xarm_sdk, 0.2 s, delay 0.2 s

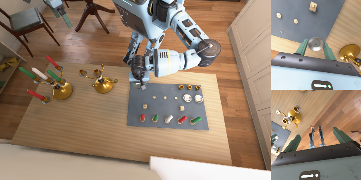R 490 -93 404, 0 0 -100, 0 -100 0, 110. L 399 370 135, 1 2 -100, 72 -70 -1, 53. Base. Camera 659 614 837, -29 -31 -91, -69 72 -3
right.set_servo_cartesian([489.6, -92.8, 404.1, -179.9, -0.1, 0.0])
right.set_gripper_position(850)
left.set_servo_cartesian([398.8, 369.9, 134.6, -179.5, -1.0, 45.8])
left.set_gripper_position(408)
base.move(0.0, 0.0, 0.0)

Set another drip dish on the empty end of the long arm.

right.set_servo_cartesian([489.5, -93.0, 404.3, -179.9, -0.1, 0.0])
left.set_servo_cartesian([454.0, 289.3, 162.5, -180.1, -1.0, 59.8])
left.set_gripper_position(376)
